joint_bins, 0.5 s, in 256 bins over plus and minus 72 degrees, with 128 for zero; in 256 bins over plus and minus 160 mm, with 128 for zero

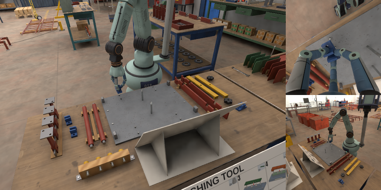R joints 53 9 135 11 31 -93, 186 -263 99, 0 -1 -100, 86 51 -1, 20, tips 0 -22 146, 9 5 144, -19 11 146. Torso joints 279. Base. Camera 1090 -436 676, -76 28 -58, 37 93 -4

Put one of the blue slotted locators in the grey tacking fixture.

127 130 130 129 124 128 9 128 128 128 129 128 129 128 128 128 128 128 128 128
